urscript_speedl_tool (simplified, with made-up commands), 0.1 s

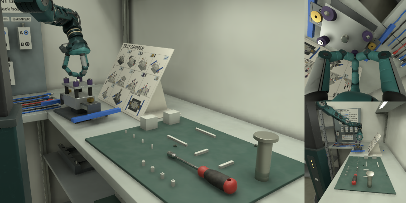R -299 215 1203, 1 100 -1, -62 1 79, 6, tips 0 -12 136, 10 6 136, -10 6 136. Base. Camera 361, 0 26 97, 100 0 0

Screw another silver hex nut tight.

speedl(in_tool([-0.001, 0.001, 0.003, -0.01, 0.00, -1.55]), a=5)
rq_move(233)
set_thumb([0.000, -0.010, 0.000])
set_index([0.000, 0.000, 0.000])
set_middle([0.000, 0.000, 0.000])
set_base([0.000, 0.000, 0.00])
